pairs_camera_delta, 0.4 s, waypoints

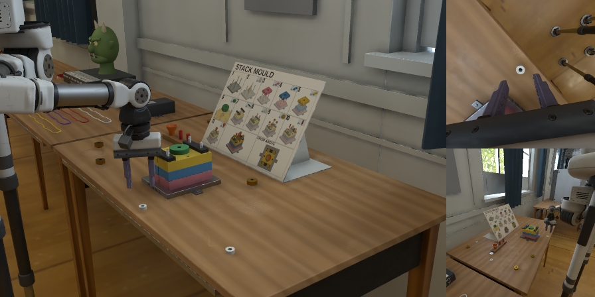R -203 83 1255, 3 94 33, -99 6 -8, 44. Base. Camera 564, -2 -94 -33

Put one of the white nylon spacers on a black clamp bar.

position x=+1 y=+56 z=+18 rotation rx=-0.4 ry=+0.8 rz=+0.5 | base forward=+0 left=+0 turn_left=+0.0
